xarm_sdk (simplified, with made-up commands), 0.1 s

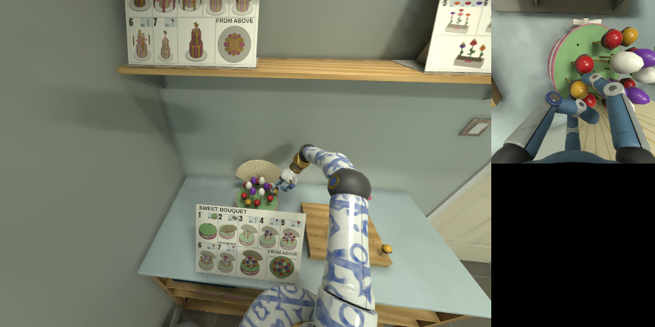R 625 79 954, -17 43 -89, 58 77 26, 36, tips 0 28 103, 22 11 151, -22 11 151. Base. Camera 25 162 1628, 76 10 -64, 12 -99 0
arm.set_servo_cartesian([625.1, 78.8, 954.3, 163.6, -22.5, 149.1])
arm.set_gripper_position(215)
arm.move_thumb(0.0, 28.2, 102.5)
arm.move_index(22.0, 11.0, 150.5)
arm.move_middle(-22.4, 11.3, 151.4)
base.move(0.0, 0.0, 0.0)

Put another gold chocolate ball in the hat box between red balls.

arm.set_servo_cartesian([625.3, 78.8, 950.6, 163.6, -22.4, 149.1])
arm.set_gripper_position(125)
arm.move_thumb(0.0, 28.6, 102.9)
arm.move_index(16.2, 10.2, 149.2)
arm.move_middle(-16.3, 10.2, 150.0)
